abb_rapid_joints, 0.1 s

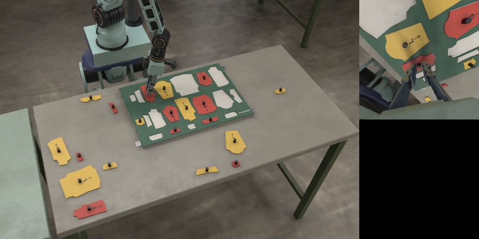R joints -20 21 14 143 -29 28 -17, 263 99 35, -5 -20 -98, 97 -23 0, 20. Torso joints 397. Base. Camera 1439 -222 1222, -61 24 -76, 35 93 2
MoveAbsJ [-19.6,21.3,13.7,142.8,-29.0,28.4,-17.2], vmax, fine, tool0;
g_MoveTo 19.7;
Set_torso [397.2];
Set_base [0.0,0.0,0.0];

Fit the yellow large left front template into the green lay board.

MoveAbsJ [-15.1,17.8,14.5,142.5,-24.6,31.1,-20.8], vmax, fine, tool0;
Set_base [-0.2,0.1,0.0];
